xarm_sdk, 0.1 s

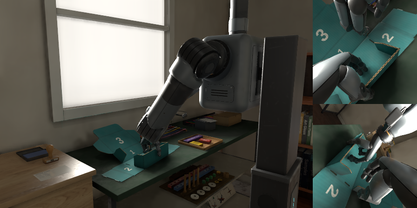R 558 -166 898, 39 3 -92, -2 100 2, 29, tips 16 23 123, 25 67 124, 6 68 124, -13 41 61. L 479 -56 832, -43 2 -90, -90 9 43, 47, tips 17 -15 124, 26 -79 125, 6 -79 125, -13 -40 67. Base. Camera -291 869 1296, 63 -76 -16, -77 -63 0
right.set_servo_cartesian([557.6, -166.1, 898.5, 178.7, 22.7, -179.5])
right.set_gripper_position(252)
right.move_thumb(16.1, 22.9, 123.3)
right.move_index(25.4, 67.3, 124.4)
right.move_middle(5.6, 68.4, 124.0)
right.move_ring(-13.3, 40.8, 61.1)
left.set_servo_cartesian([479.3, -55.9, 831.6, 154.5, -1.4, -95.2])
left.set_gripper_position(421)
left.move_thumb(16.9, -14.8, 123.6)
left.move_index(26.4, -78.8, 124.8)
left.move_middle(5.6, -78.8, 124.7)
left.move_ring(-13.1, -40.2, 66.6)
base.move(0.0, 0.0, 0.0)

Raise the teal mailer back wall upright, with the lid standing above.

right.set_servo_cartesian([568.7, -183.4, 914.1, 174.9, 13.0, -189.2])
right.set_gripper_position(553)
right.move_thumb(16.5, 3.8, 123.3)
right.move_index(27.4, 87.4, 124.4)
right.move_middle(5.6, 87.4, 124.5)
right.move_ring(-13.4, 40.4, 64.8)
left.set_servo_cartesian([473.7, -52.9, 816.6, 151.9, -0.6, -95.1])
left.set_gripper_position(389)
left.move_thumb(17.7, -20.8, 123.5)
left.move_index(27.5, -84.8, 124.8)
left.move_middle(5.6, -79.4, 124.8)
left.move_ring(-13.1, -40.3, 67.1)
